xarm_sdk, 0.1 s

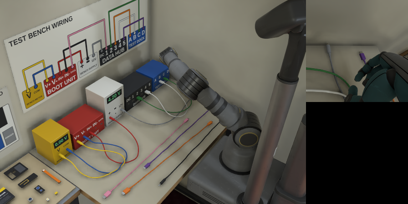R 434 -187 79, 16 -4 -99, -79 -60 -10, 4, tips 15 27 91, 15 51 92, 5 36 63. Base. Camera -228 942 995, 48 -64 -61, -79 -61 2
arm.set_servo_cartesian([434.5, -186.8, 78.6, -174.0, -7.5, -53.7])
arm.set_gripper_position(40)
arm.move_thumb(14.7, 27.4, 90.8)
arm.move_index(15.1, 51.3, 91.8)
arm.move_middle(5.3, 36.4, 62.5)
base.move(0.0, 0.0, 0.0)

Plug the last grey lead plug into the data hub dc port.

arm.set_servo_cartesian([420.8, -258.8, 57.0, -176.5, -8.9, -68.2])
arm.set_gripper_position(39)
arm.move_thumb(14.8, 27.5, 90.8)
arm.move_index(14.9, 51.8, 91.5)
arm.move_middle(5.3, 36.5, 62.7)
